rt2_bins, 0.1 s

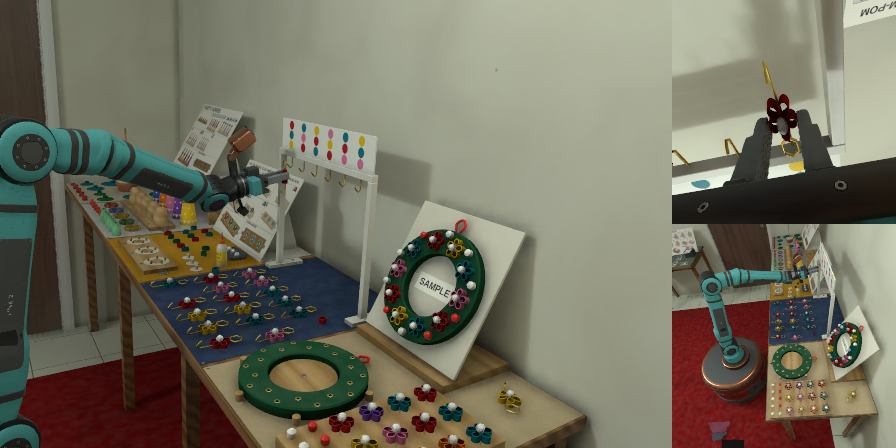R 842 272 304, 98 0 18, 0 100 1, 26. Base. Camera 91 -1139 601, 54 80 -26, 84 -54 6

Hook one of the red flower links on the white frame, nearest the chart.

0 132 128 126 128 128 128 205 128 128 128
